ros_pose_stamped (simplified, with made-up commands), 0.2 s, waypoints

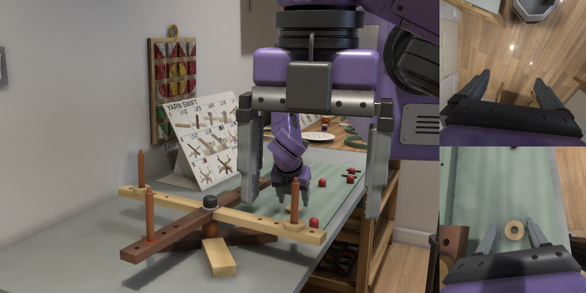R 226 -326 47, -14 -55 -82, -97 26 -1, 56. L 260 500 354, 0 0 -100, -98 21 0, 94. Base. Camera 295 887 490, 11 -96 -24, -99 -11 0
right_pose: {position: {x: 0.2263, y: -0.3265, z: 0.0469}, orientation: {x: 0.581, y: -0.757, z: 0.185, w: 0.236}}
right_gripper: {position: 0.0560}
left_pose: {position: {x: 0.2603, y: 0.5000, z: 0.3540}, orientation: {x: -0.628, y: 0.778, z: 0.001, w: 0.002}}
left_gripper: {position: 0.0940}
base: {forward: 0.0000, left: 0.0000, turn_left: 0.000}

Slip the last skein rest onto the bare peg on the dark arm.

right_pose: {position: {x: 0.2262, y: -0.3264, z: 0.0282}, orientation: {x: 0.579, y: -0.758, z: 0.182, w: 0.238}}
left_pose: {position: {x: 0.2605, y: 0.5000, z: 0.3539}, orientation: {x: -0.628, y: 0.778, z: 0.001, w: 0.002}}
